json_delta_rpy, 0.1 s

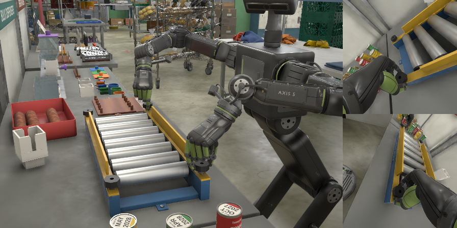R 463 -163 1026, -1 -1 -100, 29 96 -1, 21, tips 14 21 124, 15 68 125, 7 45 63, -10 43 56, -22 42 51. L 464 393 1029, 0 0 -100, -99 -15 0, 22, tips 17 -21 124, 15 -70 125, 7 -45 63, -10 -42 56, -22 -42 51. Base. Camera 803 1180 1457, -29 -90 -32, -95 31 0

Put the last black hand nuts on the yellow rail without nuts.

{"right": {"position": {"x": 0.8, "y": -0.4, "z": 0.9}, "rotation": {"roll": -0.1, "pitch": -0.1, "yaw": -5.2}, "grip": 0.06}, "left": {"position": {"x": 0.5, "y": -0.3, "z": 0.1}, "rotation": {"roll": -0.1, "pitch": -0.2, "yaw": -5.4}, "grip": 0.07, "thumb": {"thumb_x": -0.3, "thumb_y": -2.4, "thumb_z": -1.0}, "index": {"index_x": 0.0, "index_y": 3.6, "index_z": -1.0}, "ring": {"ring_x": -0.9, "ring_y": -1.3, "ring_z": -0.2}}}
